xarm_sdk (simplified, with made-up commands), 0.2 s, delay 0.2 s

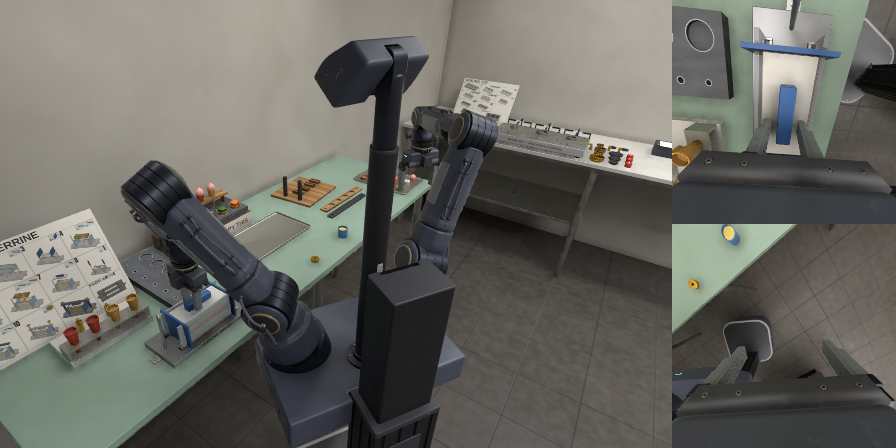R 386 -406 315, 0 0 -100, 0 -100 0, 110. L 332 351 107, 0 0 -100, -86 -50 0, 36. Base. Camera -631 388 888, 77 -38 -50, -43 -90 3
right.set_servo_cartesian([386.4, -406.1, 315.0, -180.0, 0.1, 0.0])
right.set_gripper_position(850)
left.set_servo_cartesian([332.0, 350.9, 106.7, -179.9, 0.0, -59.9])
left.set_gripper_position(281)
base.move(0.0, 0.0, 0.0)

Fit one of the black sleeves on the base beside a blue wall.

right.set_servo_cartesian([386.2, -406.4, 315.0, -180.0, 0.1, 0.0])
left.set_servo_cartesian([355.8, 358.1, 142.4, -180.0, 0.1, -59.4])
base.move(-0.1, 0.1, 0.0)
